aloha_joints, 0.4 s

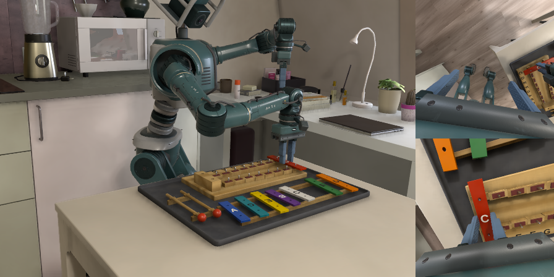R joints 53 55 -54 106 72 -100 90, 439 -286 897, 0 0 -100, -74 -68 0, 26. L joints 105 14 -80 91 -75 103 -100, 417 2 1113, 0 0 -100, 0 -100 0, 110. Torso joints 392. Base. Camera 369 -1697 1334, -13 96 -26, 99 14 2
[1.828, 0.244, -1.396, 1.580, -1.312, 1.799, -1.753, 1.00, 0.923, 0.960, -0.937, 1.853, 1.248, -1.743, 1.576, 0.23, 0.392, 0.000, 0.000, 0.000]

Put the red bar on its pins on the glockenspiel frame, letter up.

[1.828, 0.244, -1.396, 1.580, -1.312, 1.799, -1.754, 1.00, 0.924, 0.955, -0.942, 1.847, 1.244, -1.746, 1.575, 0.37, 0.392, 0.000, 0.000, 0.000]
